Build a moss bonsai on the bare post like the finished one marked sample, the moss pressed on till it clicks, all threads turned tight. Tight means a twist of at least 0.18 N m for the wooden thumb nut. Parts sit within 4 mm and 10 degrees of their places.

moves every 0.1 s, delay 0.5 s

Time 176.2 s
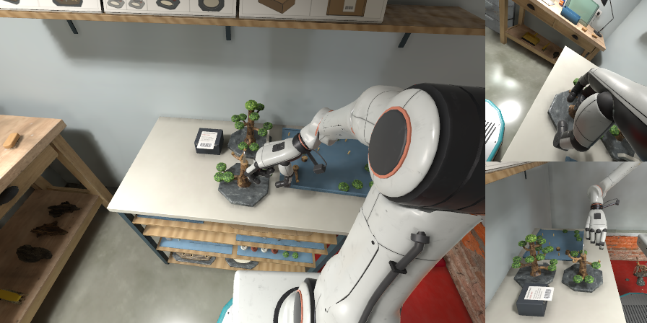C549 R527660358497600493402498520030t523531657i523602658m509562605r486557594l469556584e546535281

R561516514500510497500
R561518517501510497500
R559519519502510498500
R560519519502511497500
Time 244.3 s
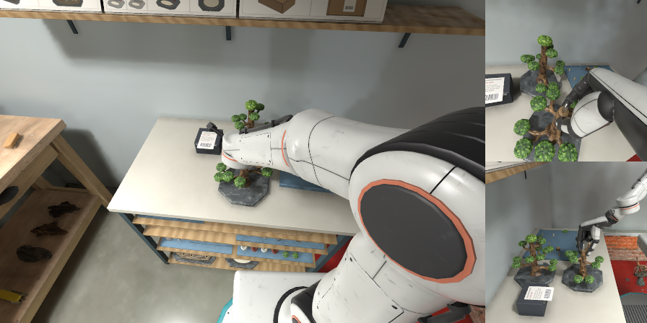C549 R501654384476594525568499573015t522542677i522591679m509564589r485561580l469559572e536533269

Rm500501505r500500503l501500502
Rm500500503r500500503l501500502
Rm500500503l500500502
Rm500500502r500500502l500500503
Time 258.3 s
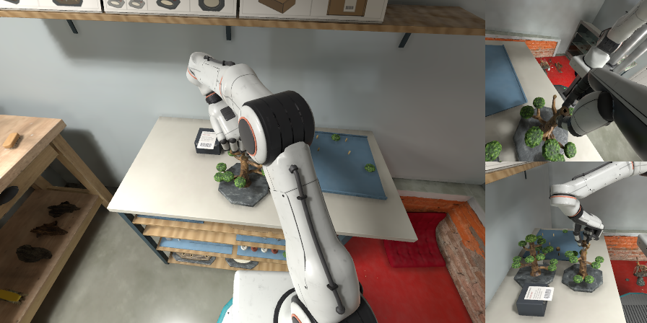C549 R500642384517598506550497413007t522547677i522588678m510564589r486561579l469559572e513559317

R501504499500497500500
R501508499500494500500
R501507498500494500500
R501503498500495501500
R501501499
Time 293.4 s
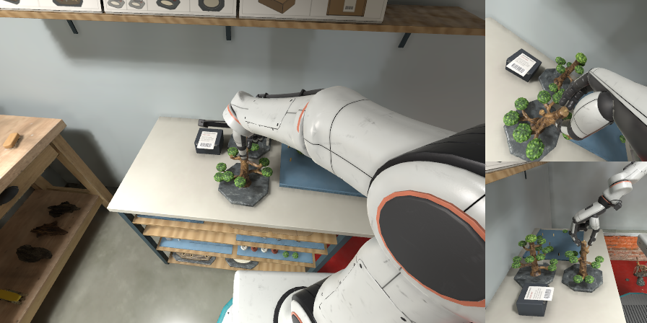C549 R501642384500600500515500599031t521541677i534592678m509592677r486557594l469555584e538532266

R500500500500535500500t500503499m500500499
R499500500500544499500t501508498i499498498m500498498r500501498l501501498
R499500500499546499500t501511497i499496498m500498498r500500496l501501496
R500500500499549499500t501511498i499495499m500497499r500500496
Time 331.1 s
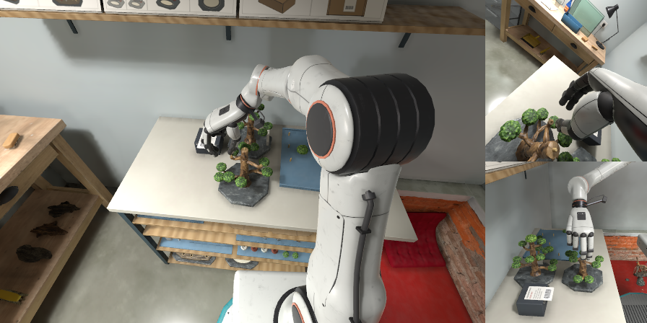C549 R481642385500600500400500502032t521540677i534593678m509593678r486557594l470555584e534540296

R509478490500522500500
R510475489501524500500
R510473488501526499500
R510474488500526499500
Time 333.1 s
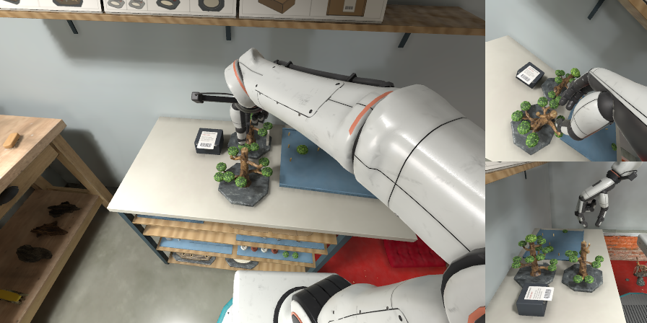C549 R499619378498600500513500599032t521540677i534593678m509593678r486557594l470555584e543532253

R502514505500513499500
R502508503500509499500
R501503501
hold
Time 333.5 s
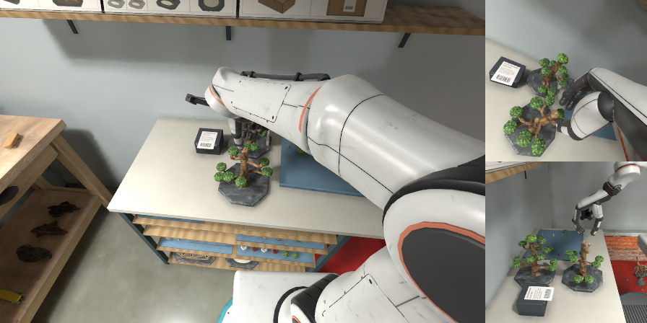C549 R500629382499600501545500589032t521540677i534593678m509593678r486557594l470555584e538532265

hold
R501504499
R501509499
R501514499
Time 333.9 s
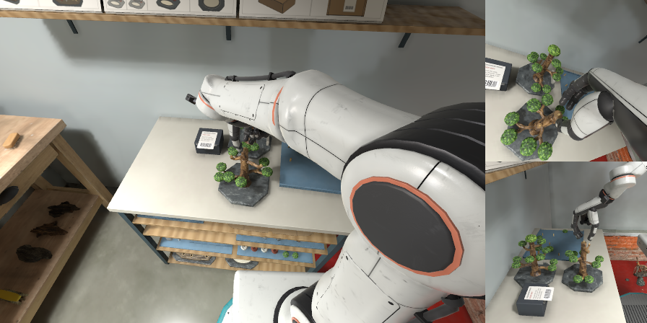C549 R500633384499600500557500582032t521540677i534593678m509593678r486557594l470555584e534533270

R501516499
R501515499
R501510499
R501504499
R501501499
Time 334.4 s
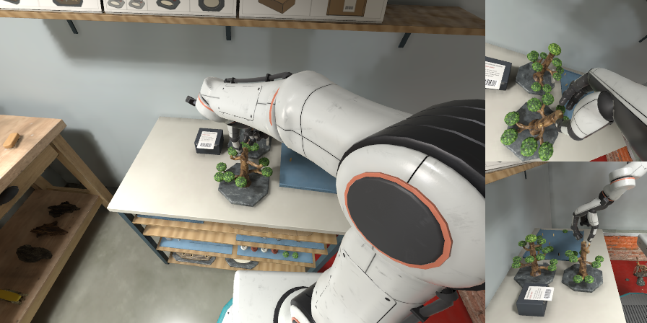C549 R500636384500600500557500582032t521540677i534593678m509593678r486557594l470555584e534533272

hold
hold
Rt500503500i500499501m500496500
R502499499t500508500i500493501m500491500
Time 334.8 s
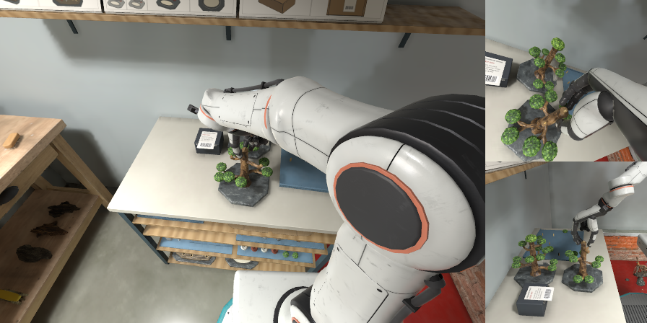C549 R500642384500600500557500582032t521540677i534593678m509593678r486557594l470555584e533533273

Rt500511500i500489500m500494500
Rt500505500i500493499m500494499
Rt501500500i500497499m500498499
Rt501510496i498493497m499493497r500500498l500500499
Rt502521493i497488496m499489495r500500496l501500496
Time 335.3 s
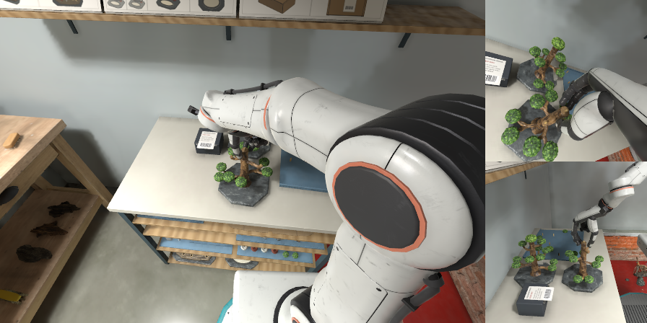C549 R500642384500600500557500582029t521541677i534592678m509591678r486557594l470555584e533533273

Rt503529489i497484494m499485493r500500496l501501496
Ri497484495m499486494r500500496l501501496
Rr500500496l501501496
Rr500500496
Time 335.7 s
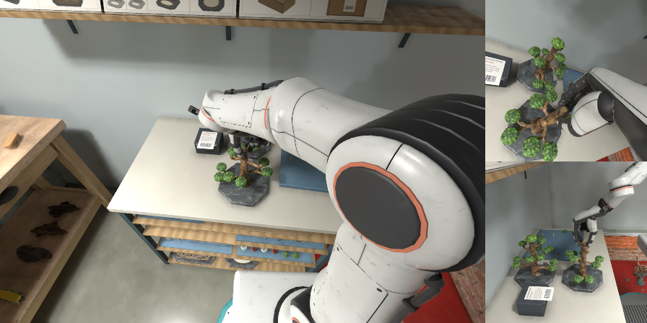C549 R500642384500600500557500582019t521547677i534587678m509586678r486557593l470555584e533533273

Rr500501496l500501497
Rr500501496l500501497
hold
Rr499501496l500501497
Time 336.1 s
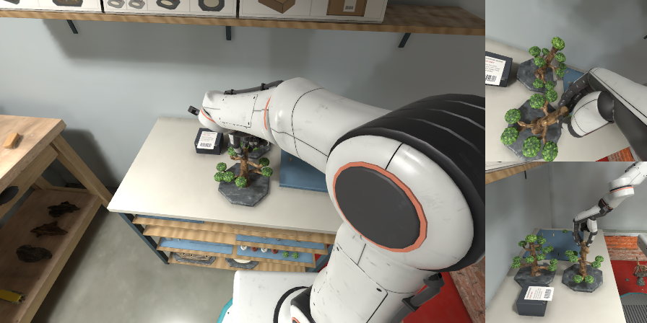C549 R500642384500600500557500582015t521549676i534586678m508584677r486557588l470556579e533533273

hold
hold
Rr500502499l500501499
R501498498
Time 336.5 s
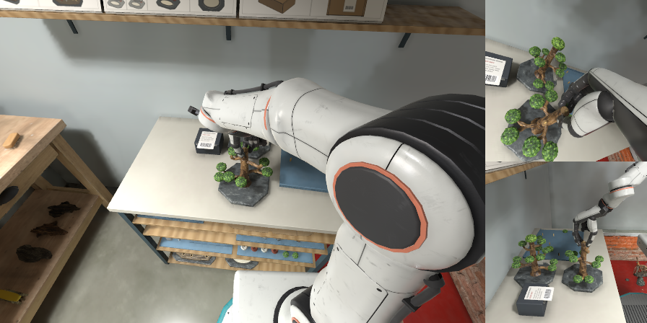C549 R500642384500600500557500582015t521549676i534586678m508584678r486558583l470558575e533533273

hold
Rr499502499
hold
hold
R501498499500509500500
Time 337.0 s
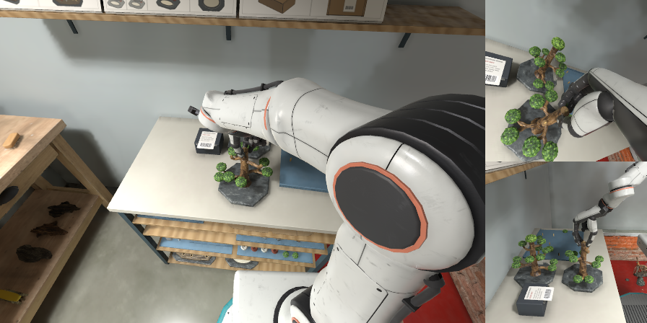C549 R500642384500600500557500582015t521549676i534586678m508584678r486559580l469559573e533533273

R501498499500519500500
R501498499500527500500
R501498499499533500500
R501498500499535500500t501527490m500488495
R501498500499536500500
R501498499499534500500
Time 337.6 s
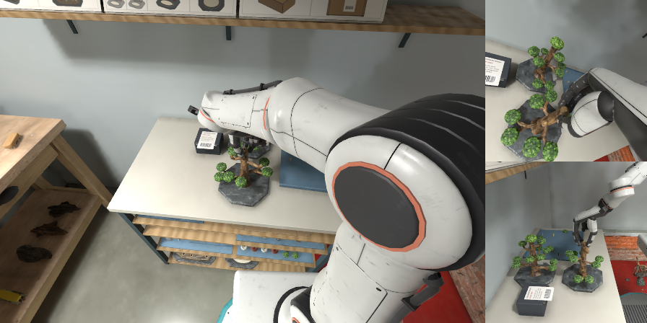C549 R500642384500600501564500577015t522549676i534586678m508584678r485561580l469559572e531534276

R501498499499534500500
R501498500499535500500
R501498500499535501500
R502498499499534501500
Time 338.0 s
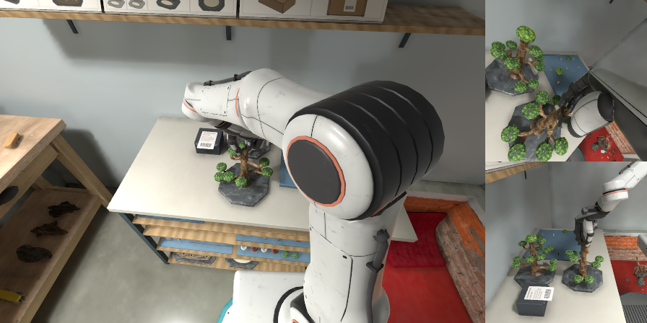C549 R500642384500600501593500536015t521548676i534586678m508584678r485561580l469559572e522539288

R502498499499535501500
R502498499500535500500
R502498499500535501500
R502498499500535501500
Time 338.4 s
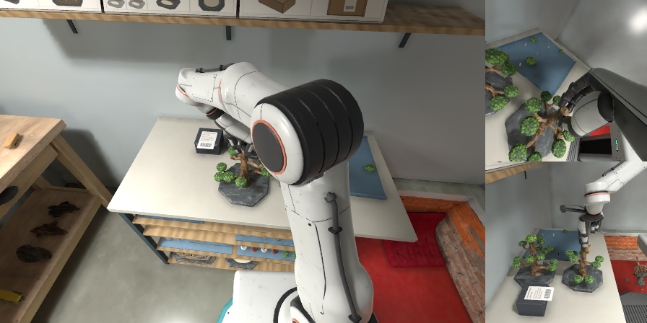C549 R500642384500600501599500483015t521549676i534586678m509584678r485561580l469559572e517547301

R502498499500534501500t503526491
R501498499500535501500
R501498499500535501500
R502498499500533502500t505523492i498488495m500489495
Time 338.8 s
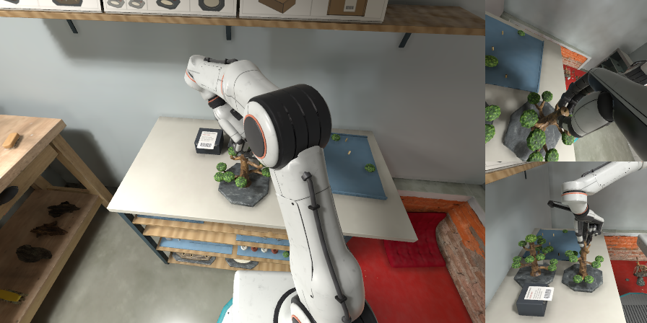C549 R500642384501600501576500435016t520548676i534586678m509584678r485561580l469559572e516555313

R501498499500532502500t506520493i498489496m500490495r500501499
R501497499500530501500t507517495i498491497m499490496
R502497499501528501500t508519494
R502497498501523501500t509523493i497489497m499489496
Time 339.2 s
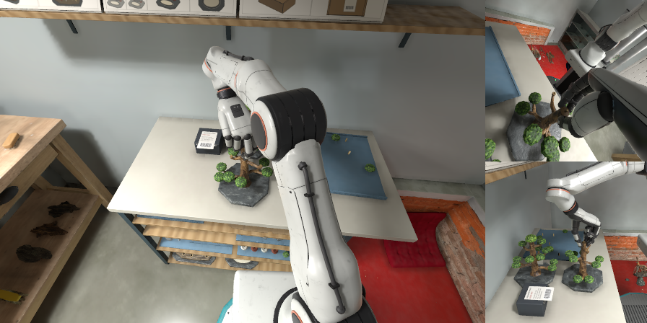C549 R500642384501600500532500405016t518548676i534585678m509585678r485561580l469559572e520559320

R502497498501516502500t510526491i497487495m500490495
R501498498501509502500t511528490i497486495m500488494
R501498499
Ri497487495
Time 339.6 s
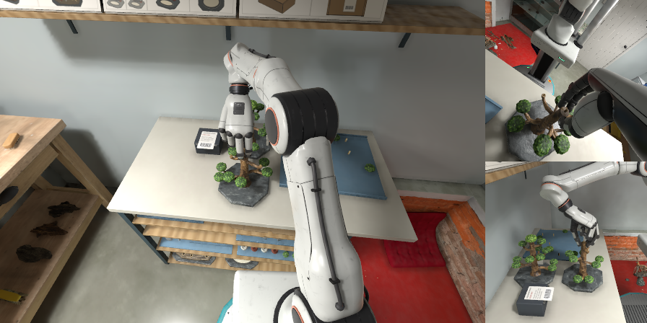C549 R500642384501600499484499401015t516548676i534584678m509584678r486561579l469559572e526558320

hold
Rt509520494i497490497m499490496
Rt503507498i499497499m500497499
Rt500499500i500501500m500501500
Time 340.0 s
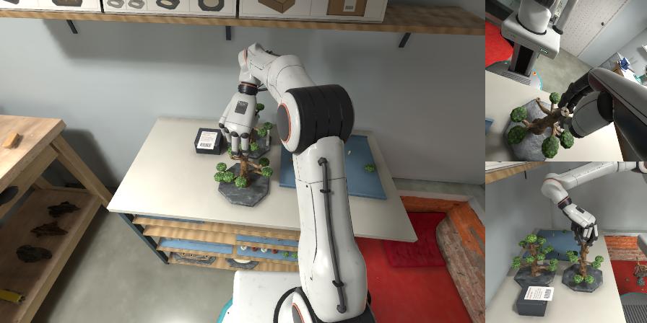C549 R500642384500600500464500407014t516549675i534583678m509584678r486561579l469559572e529556319

Rt500499500i500501500m500501500
Rt500498500i500502500m500501500
Rt500498500i500502500m500502500
Rt501495500i499506499m500506499r500499502l500499502
Rt503494500i499507499m500506499l500500504
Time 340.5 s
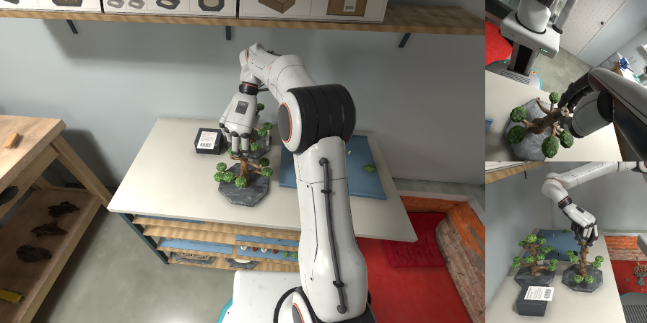C549 R501642384500600500464500407016t516548676i535585678m509586678r486561579l469559572e529556319

Rt504496501i499505500m500504500r500497508l501497507
Rr500498505l501499504
Rt502500501r500498509l501498507
Ri500499500r500499507l501499505
Rt501500500r500499506l501498504
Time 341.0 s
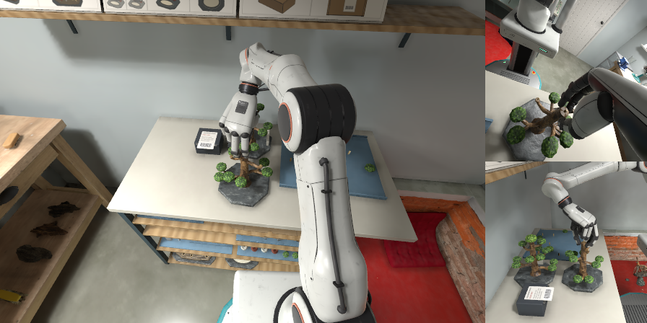C549 R500642384500600500464500407025t517543676i534589678m509590678r486561580l468559573e529556319

Rl501500502
Rr500500501l501500501
R501499498500498500500r500500501
R501499498500491500500
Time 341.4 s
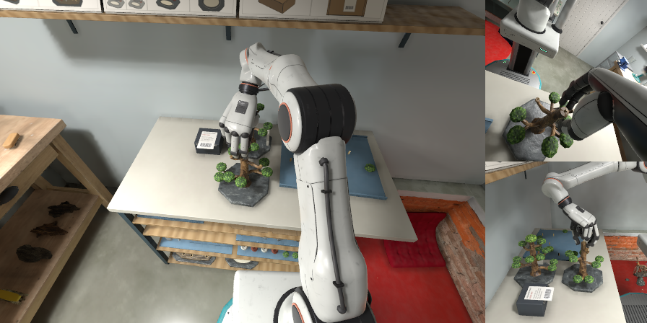C549 R501642385500600500464500407031t520540677i534593678m509593678r486558589l469557581e529556319

R501499499500482500500
R500499500500473500500
R500500499500466499500
R500500499500462499500
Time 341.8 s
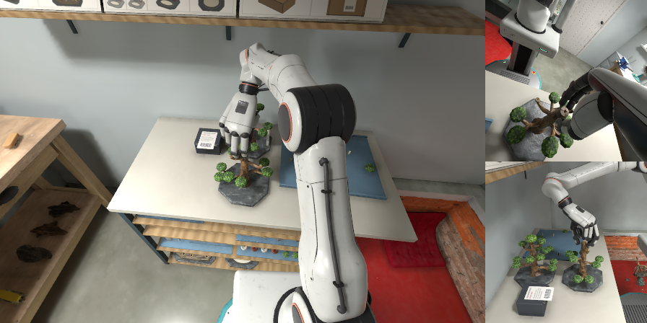C549 R501642384500600500464500407031t521540677i534592678m509593678r486557593l470556584e529556319

R500500499500460499500
R500499499500465499500
R500499498500473498500
R501499499500485499500
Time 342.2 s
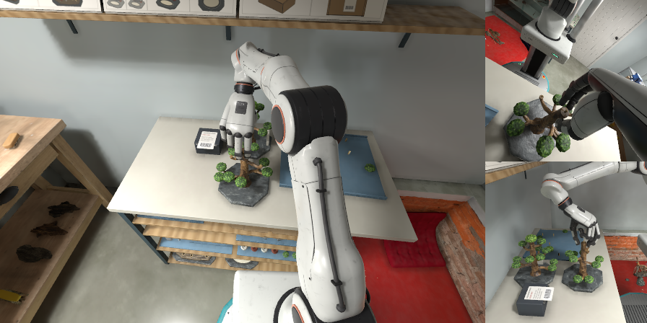C549 R501641384499600500496500400031t521540677i534592678m509593678r486557594l470556584e524559320

R501499499500495499500
hold
hold
hold
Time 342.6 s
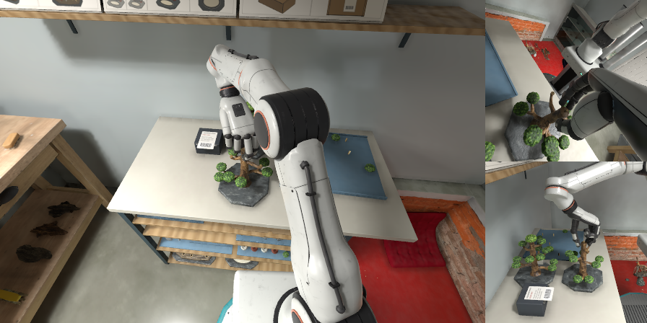C549 R500642385499600500549501413031t521540677i534592678m509593678r486557594l470556584e518557317

Rt500503500i500498500m500497500
Rt500509500i500492500m500491500
Rt500501500i500499500m500499500
Rt501509498i499496499m500496498r500500498l500500499
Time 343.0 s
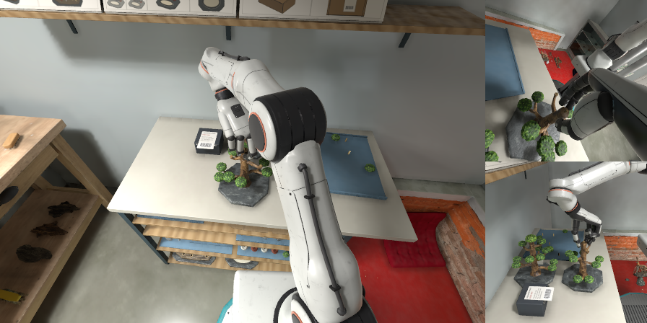C549 R500642384500600500556500417031t521540677i534592678m509593678r486557594l470556584e517557316

Rt502517495i498493498m499493497r500500496l500500496
Rt502519495i499491498m499490497r500500496l501500496
R501499498i499493498r500500496l501501496
Rt502519494i499492497r500500496l501501496
R501499498500501500500t502523492i498490497m500491496r500501496
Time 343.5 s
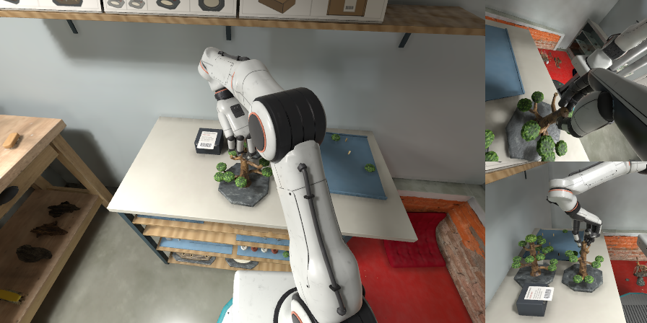C549 R500642384500600500556500417022t521545677i534588678m509588678r486557594l470556584e517557316

R501499498500508500500t502526490i498489496m500490495r500501496l500501497
R501499498500516500500t502527490i498488496r500501496l500501497
R502499498500524501500r500501496l500501497
R502499498500529501500t504527490m500489495r499501496l500501497
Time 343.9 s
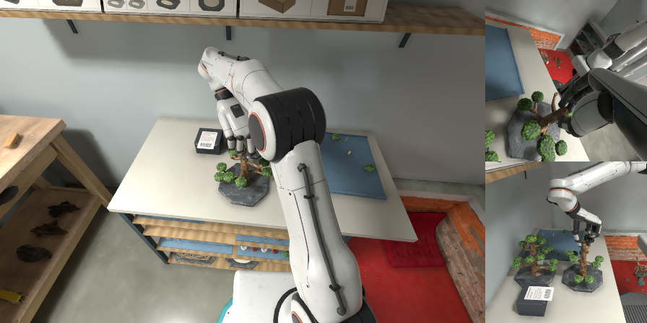C549 R500642384500600500556500417016t522548676i534586677m508585677r486557589l470556580e517557316

R501499498500531501500t506527490r499501497
R500499498500530501500
R500499498500529501500t510526491m499487495r500502499l500501499
R500499498500526501500
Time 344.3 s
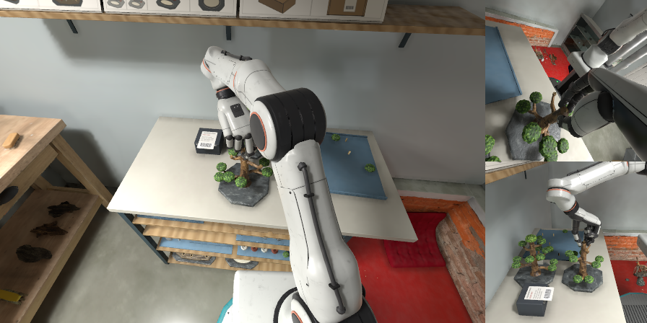C549 R500642384501600500542500409015t519549676i534585677m509585677r486558584l470558575e519559319

R500499498500521501500
R500499498501516501500t512527490r499502499
R499499498501509501500
R499499498500504501500t514527490m499486494
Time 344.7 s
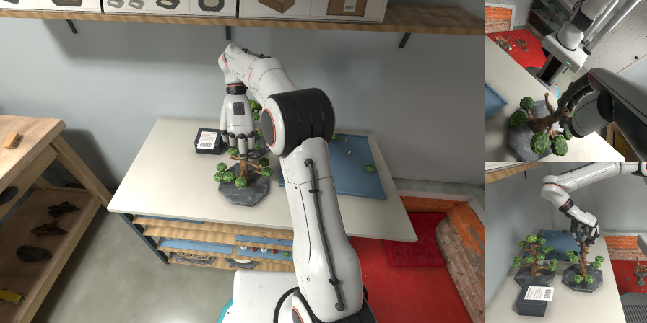C549 R501642385501600500498500400015t516549675i534584677m509586677r486559580l469559573e524559321

hold
hold
Rt508514496i498495498m499493497
Rt499500500i500499500m500499500
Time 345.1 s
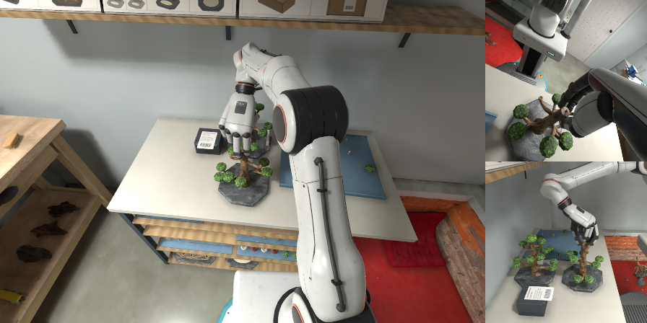C549 R501642385501600500471500404015t515549675i534584677m509587677r486561580l469560572e528557320

Rt500499500i500501500m500501500
Rt500499500i500501500m500502500
R501499499t500499500i500502500m500503500
Rt500498500i500502500m500504500
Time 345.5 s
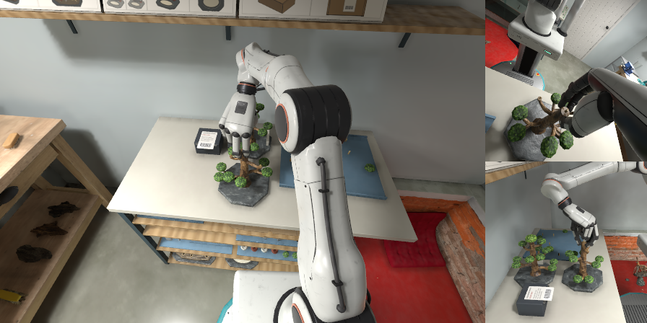C549 R501642384501600500470500405015t515549675i534584677m509586677r485561579l469560572e528557319

Rt503494500i500505500m500504500r500497504l501497503
Rt505494500r500498504l500498504
Rt505496501i499504501m500502501r500497509l501497508
Rr500500506l501500505
Rt502500501r500499504l501500503
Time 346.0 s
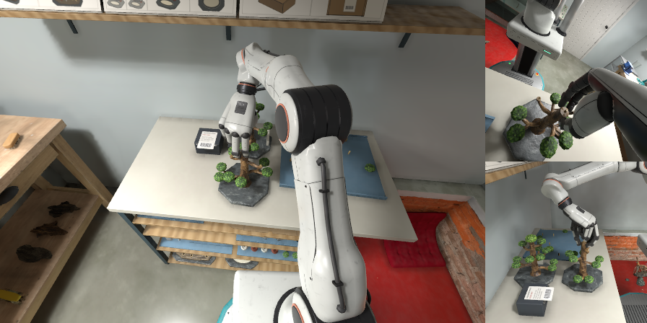C549 R501642384500600500469500405021t515546676i535587677m509589677r485561579l469560572e528557319

Rr500500503l501500502
Rt501500500r500500503l500500502
Rr500500503l500500502
Rr500500503l500500502
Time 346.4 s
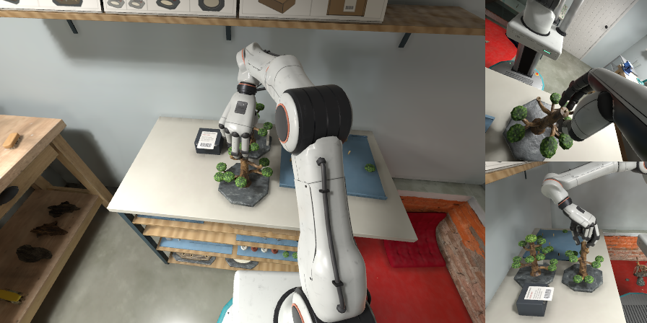C549 R501642384500600500469500405031t520540676i534592678m509592678r485558586l469556578e528557319

R501496499t500495500i500505500m500505500
R501490499t500491500i500509500m500509500r500499502l501499502
R501484499
R501480498
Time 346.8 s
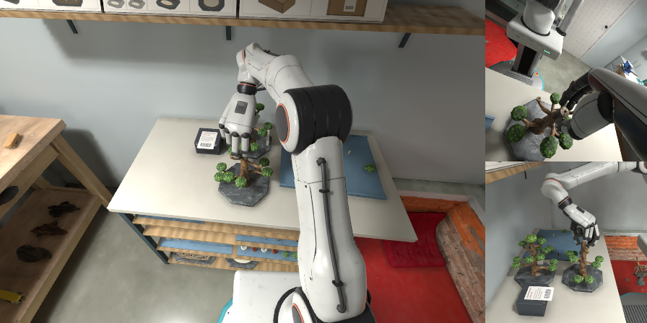C549 R501642384500600500469500405031t521540677i534592678m509593678r486558591l469557582e528557319

R502483499
R504491500
R505498500
R503499499500499500500
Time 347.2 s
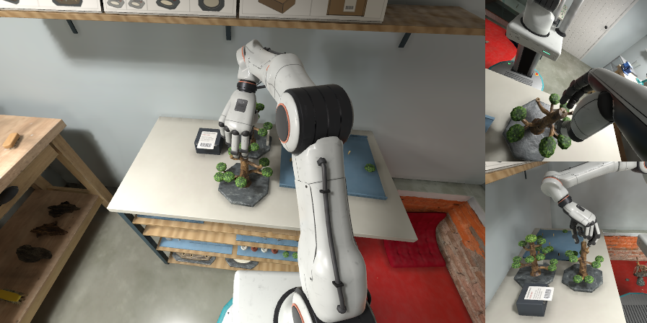C549 R501638384500600500469500405046t521533677i534600678m509601678r486557594l469556584e528556319

R501499498
R500499498500500500500
hold
hold
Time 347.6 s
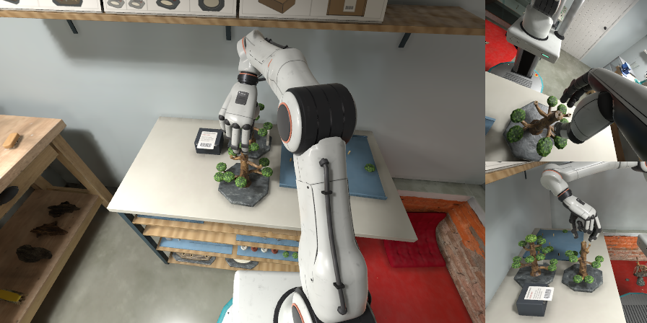C549 R502633385500600500469500405049t521532677i534601678m509602678r486557594l470556584e529556318

Ri500501500
Rt500495501i499507502m499494497
Rt500481503i496521503m498476481
Rt501470502i492535501m499463456
Rt501461498i492532498m501468443
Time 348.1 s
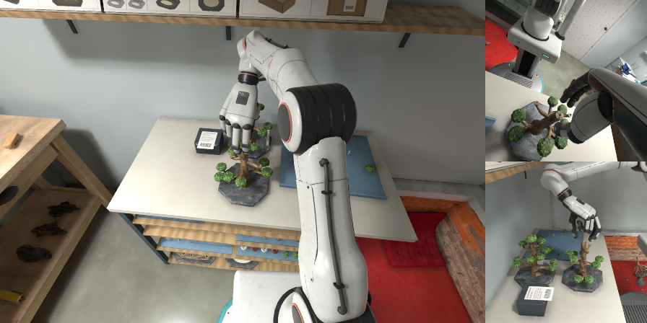C549 R502633385500600500470500405049t521532677i534602678m509602678r486557594l470556584e529556318

Rt501471496i492525495m502485455
Rt500483496m501497472
hold
Rm500500493
hold
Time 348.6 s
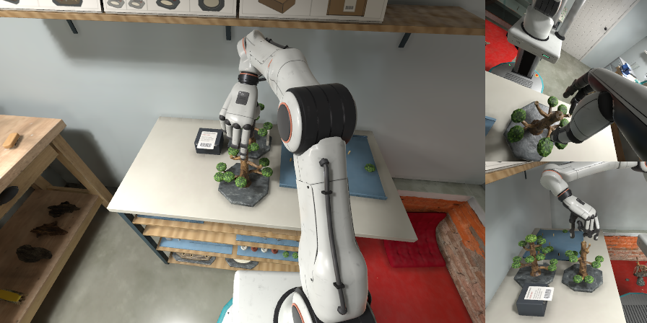C549 R502633385500600500470500405078t521501679i526636680m508564635r486557594l470556584e529556318

Rm500500499
hold
hold
R514504501500495500500t500510502i500489502
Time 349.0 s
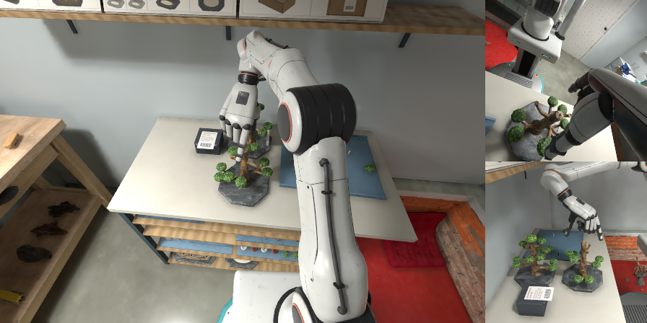C549 R502633385500600500470500405099t521484675i522648676m509562607r486557594l470556584e529556318

R529510503500490500500t500516502i500483502
R542515504500486499500t500515501i500484501
R549517505500482498500t500510500i500489500
R553518506500481498500t500509499i500489499
R553518506500481498500t500511500i500488500
R556520506500479497500t500511500i500488500
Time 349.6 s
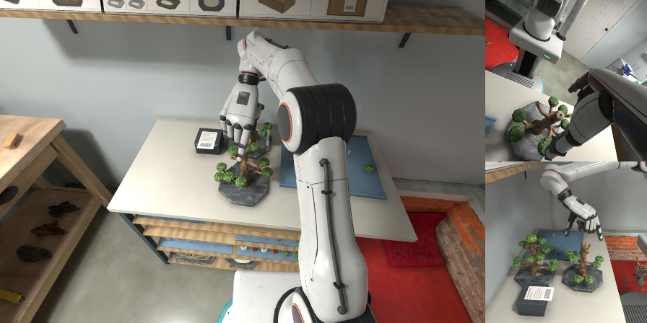C549 R506635385500600500475500403091t522490676i522641678m509562605r486557594l470556584e530556319

R558521506500478497500t500511500i500487492
R557520506500479497500t500509499i500488487
R559520506501479497500t500509495i501489482
R561521507502478497500t500509489i500497491
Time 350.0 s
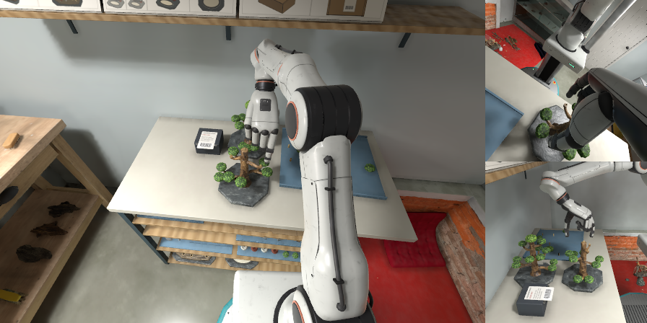C549 R526642388501600501501501400066t522506677i522623678m509562605r486557594l470556584e534558321

R560520507502478497500t501509483i501498494
R558520507502478497500t500506487
R558520507502478497500t500504490
R559520506502478497500t499501501i500497498m500500499r500500499
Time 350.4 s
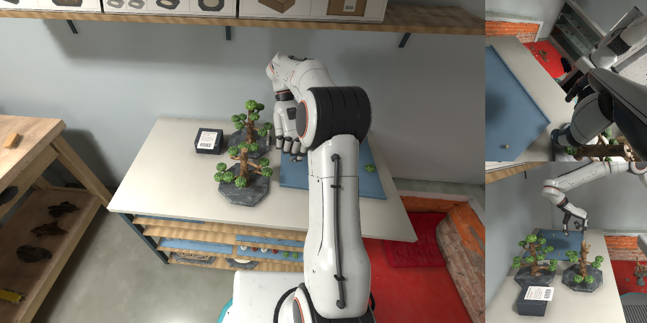C549 R554653392503600501537500407042t522520675i522604665m509562605r486557594l470556584e539559322

R560520506502478498500t500500499i500500499m500501500r501500500
R560520506503478498500t500501501i500499499
R559520507503478498500t501501497i500502501m500500501
R559520506503478498500r499500500
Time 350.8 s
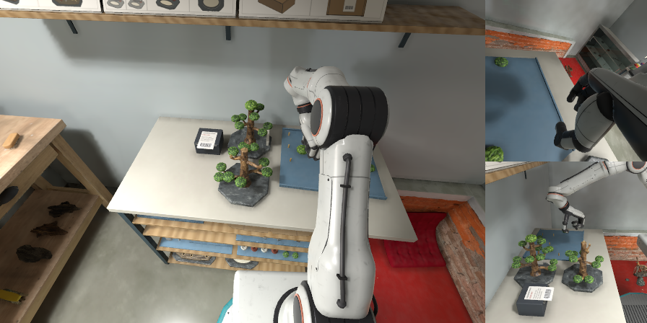C549 R577662396504600504562501422031t522530660i523602659m509562605r486557594l470556584e546558321

R558519506503479498500i500501500r499500500
R556519506503480498500
R552517506503481498500
R542514505503485498500
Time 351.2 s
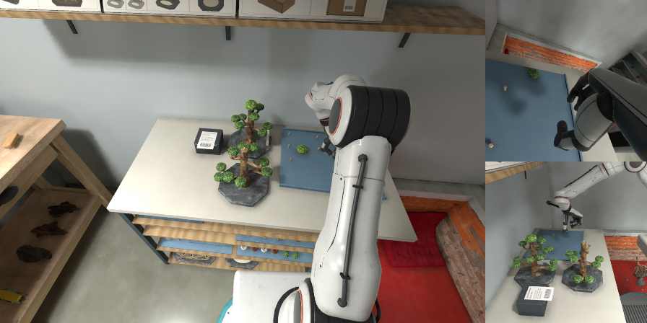C549 R603671400503600507584501446030t522531659i523601658m509562605r487557594l470556584e554558320

R531510503503489498500
R516503502503494498500
R505500500
hold
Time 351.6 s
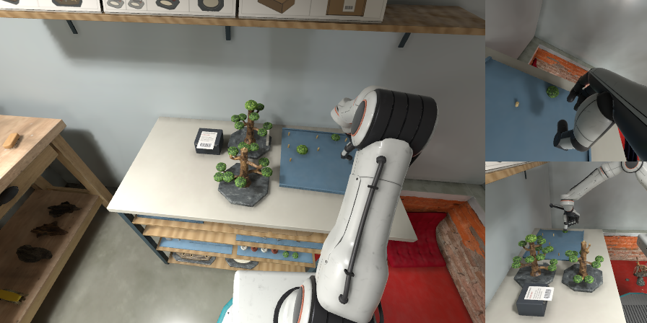C549 R627680404501600509597501475030t523531657i523602658m509562606r486557594l470556584e565561320

hold
hold
hold
R499499499
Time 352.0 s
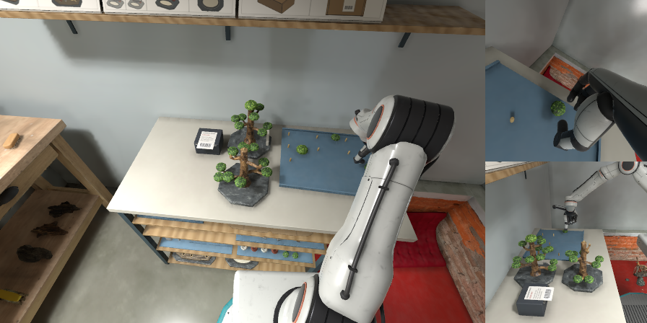C549 R638684405500599512599501490030t523531657i523602658m509562606r486557594l470556584e569562319

R498499500
hold
hold
hold
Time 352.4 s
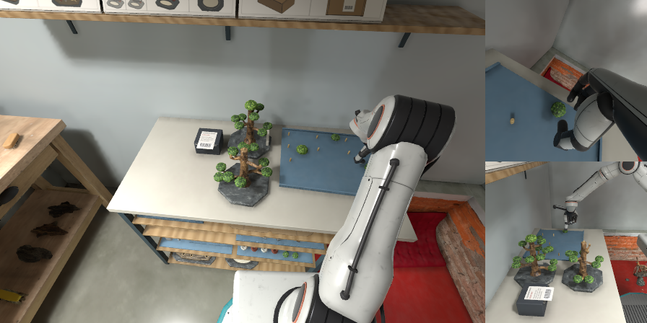C549 R638684405501599513599500489030t523531657i523602658m509562606r486557594l470556584e569562319

R505505501
R510511503
R511518503
R508520502
R504518501
